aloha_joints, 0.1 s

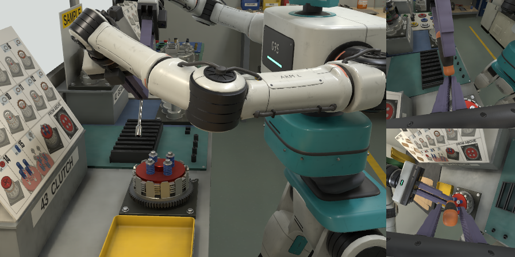R joints 101 62 -77 111 -57 68 -120, 435 -117 280, 15 69 -71, -9 -70 -71, 46. L joints 91 19 -75 72 -52 84 -51, 448 -60 230, -36 -63 -69, -92 36 16, 6. Torso joints 358. Base. Camera 484 970 549, -14 -92 -37, -99 15 0
[1.586, 0.327, -1.316, 1.255, -0.900, 1.466, -0.894, 0.05, 1.757, 1.084, -1.336, 1.944, -0.995, 1.195, -2.088, 0.36, 0.358, 0.000, 0.000, 0.000]

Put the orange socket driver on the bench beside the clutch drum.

[1.587, 0.327, -1.316, 1.254, -0.899, 1.467, -0.894, 0.00, 1.788, 1.122, -1.294, 1.904, -0.939, 1.284, -2.118, 0.36, 0.359, 0.000, 0.000, 0.000]
